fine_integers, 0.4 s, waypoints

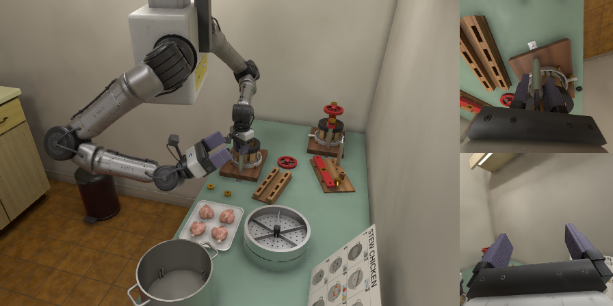R 199 -324 1256, 82 28 49, 28 -96 9, 94. L 221 122 966, 0 0 -100, -76 65 0, 27. Base. Camera 308 -1129 1757, -9 84 -54, 99 11 0
19906,-32361,125642,-14541,-3179,-25386,9400,22148,12249,96588,13200,-28464,-22,2718,0,0,0

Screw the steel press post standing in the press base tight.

19907,-32359,125642,-14539,-3177,-25387,9400,22142,12247,96504,24052,-20201,-82,2718,-4,-3,-2
